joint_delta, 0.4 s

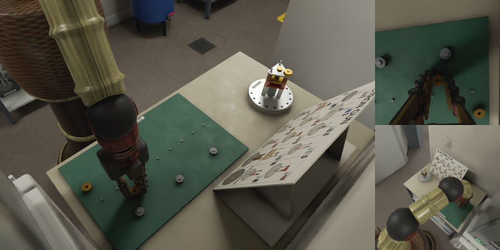R joints 11 41 36 75 0 28 -6, 632 -116 37, 0 0 -100, -8 -100 0, 22. Torso joints 411. Base. Camera 935 -236 666, -45 44 -78, 68 73 2

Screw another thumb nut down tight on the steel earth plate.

R493476498515500512493478 B500500500
